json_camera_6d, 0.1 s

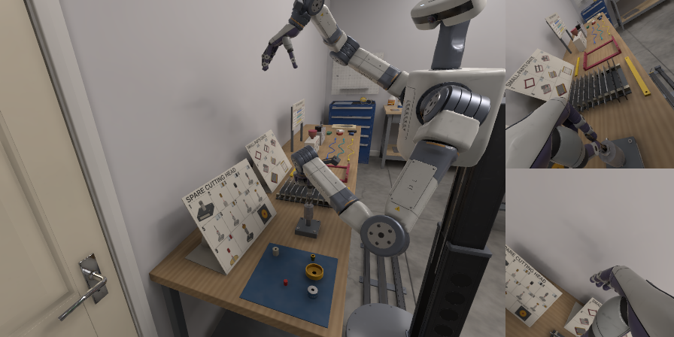R 100 -382 899, 5 93 37, -93 -9 37, 96, tips 15 -12 123, 21 106 124, 4 106 125, -13 107 122, -28 104 102. L 226 95 965, 15 90 42, -11 44 -89, 0, tips 16 -35 124, 16 -52 126, 6 -45 63, -10 -43 56, -22 -41 51. Camera 630, -5 -93 -37
{"right": {"position": [0.100, -0.382, 0.899], "rotation": [-0.373, 0.360, -0.855, -0.926, -0.091, 0.366], "gripper": 0.096, "thumb": [0.015, -0.012, 0.123], "index": [0.021, 0.106, 0.124], "middle": [0.004, 0.106, 0.125], "ring": [-0.013, 0.107, 0.122], "little": [-0.028, 0.104, 0.102]}, "left": {"position": [0.226, 0.095, 0.965], "rotation": [0.983, -0.089, -0.160, -0.105, 0.437, -0.894], "gripper": 0.000, "thumb": [0.016, -0.035, 0.124], "index": [0.016, -0.052, 0.126], "middle": [0.006, -0.045, 0.063], "ring": [-0.010, -0.043, 0.056], "little": [-0.022, -0.041, 0.051]}}

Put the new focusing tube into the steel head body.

{"right": {"position": [0.100, -0.382, 0.899], "rotation": [-0.373, 0.361, -0.855, -0.926, -0.091, 0.366], "gripper": 0.096, "thumb": [0.015, -0.012, 0.123], "index": [0.021, 0.106, 0.124], "middle": [0.004, 0.106, 0.125], "ring": [-0.013, 0.107, 0.122], "little": [-0.028, 0.104, 0.102]}, "left": {"position": [0.226, 0.098, 0.966], "rotation": [0.983, -0.089, -0.160, -0.106, 0.436, -0.894], "gripper": 0.001, "thumb": [0.017, -0.047, 0.120], "index": [0.018, -0.041, 0.122], "middle": [0.006, -0.045, 0.063], "ring": [-0.010, -0.043, 0.056], "little": [-0.021, -0.040, 0.052]}}
